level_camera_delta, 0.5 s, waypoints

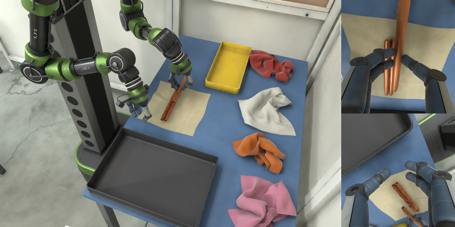R -116 795 679, 0 100 0, -68 0 73, 25, tips 0 -21 145, 12 21 147, -12 21 147. L 44 836 883, 1 100 1, 94 0 -35, 9, tips 0 13 144, 12 -13 146, -12 -13 146. Base. Camera 892, 0 75 66, 100 0 0

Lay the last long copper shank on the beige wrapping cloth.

R500500500500500500501t500500500i500501501m500500501 L466502443499502501491t500482491i500517492m500517492 B500500500
